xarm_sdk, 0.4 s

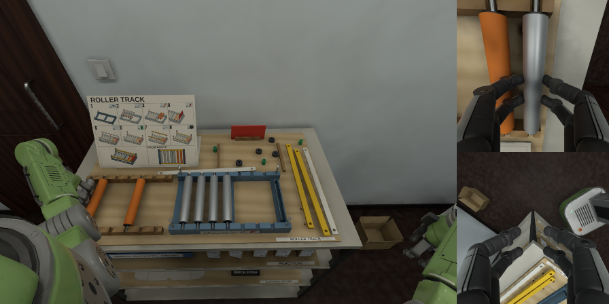R 444 -424 1023, 0 0 -100, -85 53 0, 34, tips 18 -25 147, 18 24 146, -18 24 146, -18 -24 146. L 398 654 921, 0 0 -100, -27 96 0, 23, tips 18 20 146, 18 -19 146, -18 -20 146, -18 20 146. Base. Head 14 47. Camera 110 20 1647, 66 16 -73, 24 -97 0
right.set_servo_cartesian([444.5, -424.5, 1023.4, 179.8, 0.0, -121.8])
right.set_gripper_position(226)
right.move_thumb(18.4, -25.1, 146.6)
right.move_index(18.4, 24.4, 146.5)
right.move_middle(-18.4, 24.4, 146.5)
right.move_ring(-18.4, -24.5, 146.2)
left.set_servo_cartesian([397.7, 654.4, 921.4, -180.0, -0.1, -164.5])
left.set_gripper_position(156)
left.move_thumb(18.4, 19.8, 145.5)
left.move_index(18.4, -19.4, 145.8)
left.move_middle(-18.4, -19.7, 145.7)
left.move_ring(-18.4, 19.6, 145.6)
base.move(0.0, 0.0, 0.0)
head.move(14.0, 47.1)

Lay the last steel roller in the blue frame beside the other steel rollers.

right.set_servo_cartesian([445.0, -423.4, 1023.7, 179.9, 0.1, -121.8])
right.move_thumb(18.4, -25.1, 146.7)
right.move_index(18.4, 24.7, 146.3)
right.move_middle(-18.4, 24.7, 146.3)
right.move_ring(-18.4, -24.8, 146.3)
left.set_servo_cartesian([406.8, 621.6, 967.9, -180.0, -0.2, -164.5])
left.set_gripper_position(57)
left.move_thumb(18.4, -11.4, 128.6)
left.move_index(18.4, 25.1, 117.5)
left.move_middle(-18.4, 24.8, 117.4)
left.move_ring(-18.4, -24.7, 117.7)
base.move(-0.1, 0.1, 0.0)
